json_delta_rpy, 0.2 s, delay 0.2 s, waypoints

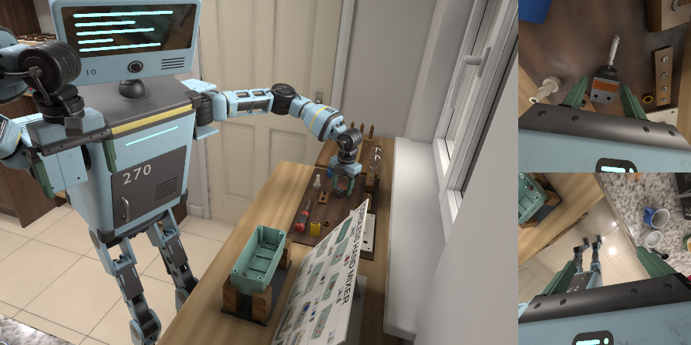R 328 -281 417, 0 0 -100, 0 -100 0, 110. L 453 583 40, -1 0 -100, 99 -15 -1, 59. Base. Camera 945 -491 760, -56 66 -50, 76 65 2

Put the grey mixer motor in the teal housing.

{"right": {"position": {"x": 0.4, "y": 0.1, "z": -0.8}, "rotation": {"roll": 0.0, "pitch": 0.1, "yaw": 0.0}}, "left": {"position": {"x": -0.3, "y": 0.1, "z": -0.7}, "rotation": {"roll": 0.1, "pitch": -0.2, "yaw": 0.0}, "grip": 0.01}, "base": {"forward": -0.3, "left": 0.3, "turn_left": 0.0}}
